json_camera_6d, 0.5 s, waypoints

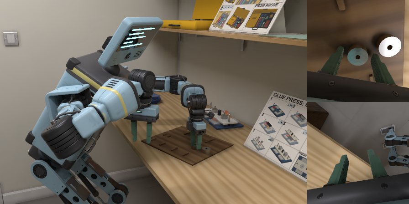R -41 128 1026, -1 96 28, -96 -9 26, 40. L 200 199 1392, 0 96 28, 26 27 -93, 57. Base. Camera 613, 0 -96 -28
{"right": {"position": [-0.041, 0.128, 1.026], "rotation": [-0.279, 0.264, -0.923, -0.960, -0.088, 0.265], "gripper": 0.040}, "left": {"position": [0.200, 0.199, 1.392], "rotation": [0.965, -0.072, 0.253, 0.263, 0.269, -0.926], "gripper": 0.057}, "base": [0.000, 0.000, 0.000]}

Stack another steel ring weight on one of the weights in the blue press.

{"right": {"position": [-0.041, 0.128, 1.026], "rotation": [-0.279, 0.264, -0.923, -0.960, -0.088, 0.265], "gripper": 0.040}, "left": {"position": [0.202, 0.186, 1.392], "rotation": [0.965, -0.072, 0.253, 0.264, 0.269, -0.926], "gripper": 0.032}, "base": [0.000, 0.000, 0.000]}
